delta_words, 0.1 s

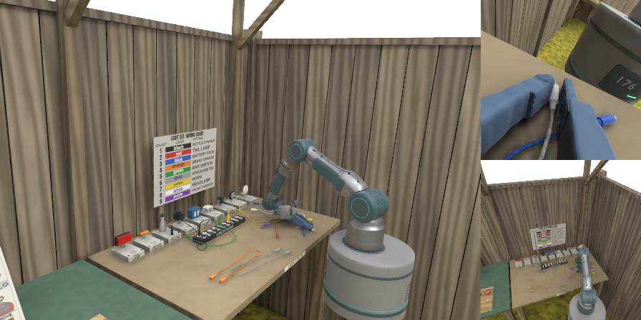R 397 760 1749, 81 36 -47, -45 -13 -88, 11. Base. Camera 1619, 1 23 97, 100 -5 0

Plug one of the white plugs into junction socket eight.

R up 6 away 1 cw 1 close 1 B500500500
